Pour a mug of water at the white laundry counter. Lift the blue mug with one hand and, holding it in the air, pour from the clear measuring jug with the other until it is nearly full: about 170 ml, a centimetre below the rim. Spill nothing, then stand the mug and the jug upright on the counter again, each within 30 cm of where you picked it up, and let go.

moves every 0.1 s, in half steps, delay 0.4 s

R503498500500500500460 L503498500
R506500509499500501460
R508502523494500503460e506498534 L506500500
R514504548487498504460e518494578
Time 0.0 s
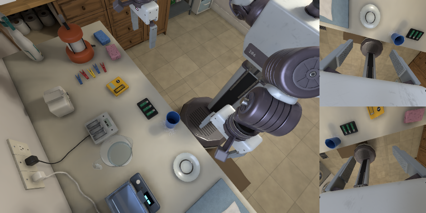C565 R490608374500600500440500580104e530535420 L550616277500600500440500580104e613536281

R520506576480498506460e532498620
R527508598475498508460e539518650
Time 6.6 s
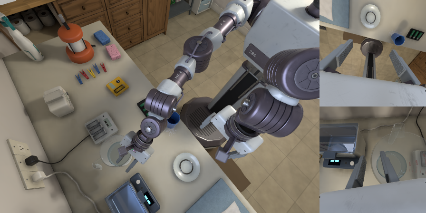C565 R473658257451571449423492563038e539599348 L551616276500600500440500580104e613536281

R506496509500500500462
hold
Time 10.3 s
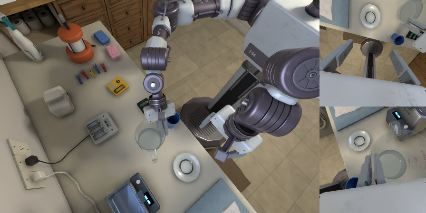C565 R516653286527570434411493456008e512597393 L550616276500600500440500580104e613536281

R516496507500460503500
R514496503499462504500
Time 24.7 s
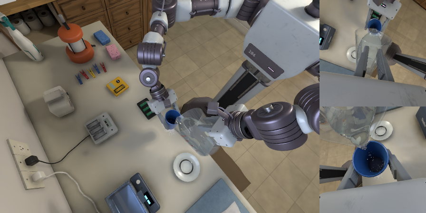C565 R526655301548567443423500436062e511598402 L540616290467590529565499576022e629539267

L500494503497500497500
L500494503497500497500
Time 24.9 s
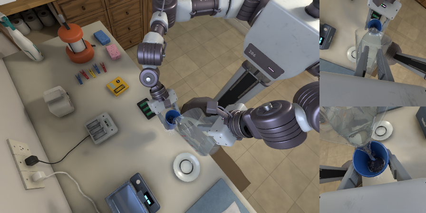C565 R526655300548567443423500436062e511598402 L540616290468591528565499576022e628538268

L503494503497500497500
L503494503497500497500
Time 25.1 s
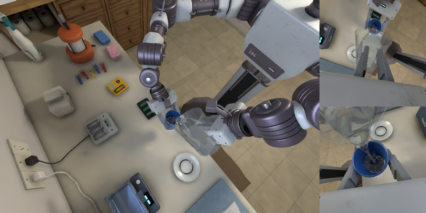C565 R526655301548567443423500436062e511598402 L540616290469591527565499576022e627538269

L503494503497500497500
L501494504497500497500
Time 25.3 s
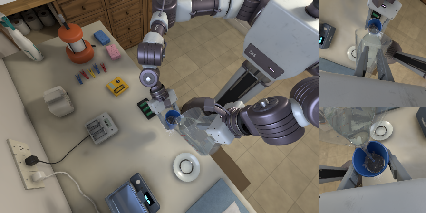C565 R526655301548567443423500436062e511598402 L539616290470592526565499576022e626537270

L501494504497500497500
L501494504497500497500
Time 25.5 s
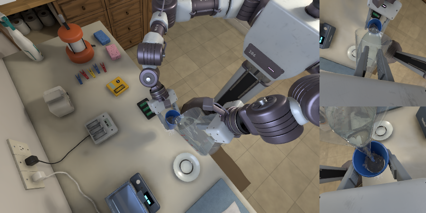C565 R526655301548567443423500436062e511598402 L539616290471592526565499576022e625537271

L503494503497500497500
L503494503497500497500
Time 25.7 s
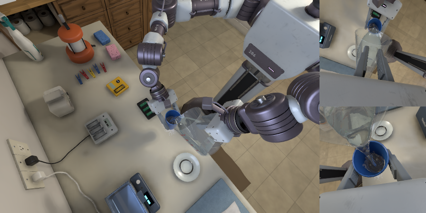C565 R526655301548567443423500436062e511598402 L539615291472593525565499576022e624536272

L503494503497500497500
L500494503
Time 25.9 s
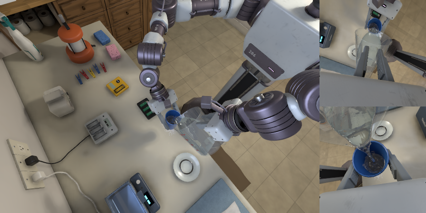C565 R526655301548567443423500436062e511598402 L539615291473593524565499576022e624536273

L500494503497500497500
L503496503
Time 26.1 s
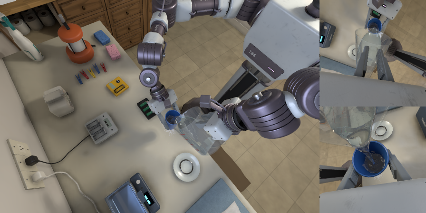C565 R526655301548567443423500436062e511598402 L538615291474594523565499576022e623535274

hold
hold
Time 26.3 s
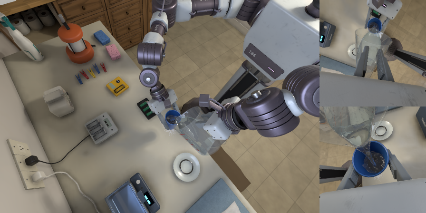C565 R526655301548567443423500436062e511598402 L538615291475594523565499576022e622535275

hold
hold
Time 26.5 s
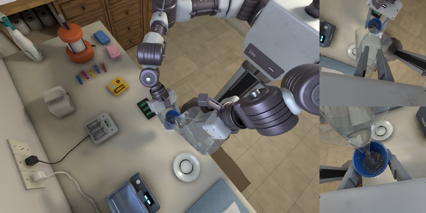C565 R526655301548567443423500436062e511598402 L538615291476594522565499576022e621535275

hold
hold
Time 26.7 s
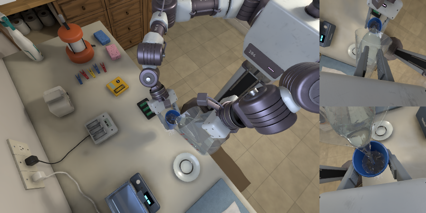C565 R526655301548567443423500436062e511598402 L538615292476595522565499576022e621535275

hold
hold
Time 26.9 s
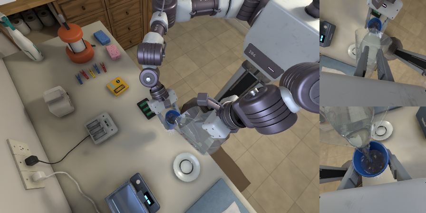C565 R526655301548567443423500436062e511598402 L538615291476594522565499576022e621535275

hold
hold
